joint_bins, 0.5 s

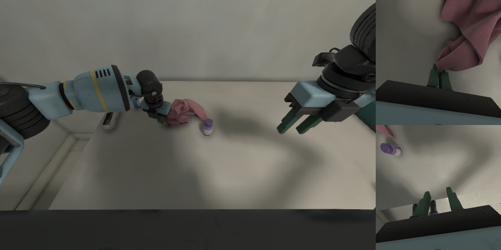R joints 126 61 -75 127 -73 105 -111, 382 -265 245, 0 0 -100, -1 -100 0, 40. L joints 114 27 -97 87 -99 78 -137, 574 125 53, 12 0 -99, -33 -94 -4, 4. Torso joints 400. Base. Head 0 52. Camera 192 0 498, 62 0 -78, 0 -100 0

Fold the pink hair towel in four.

128 128 128 128 128 128 128 92 152 131 142 134 139 149 136 5 128 128 128 128 128 128
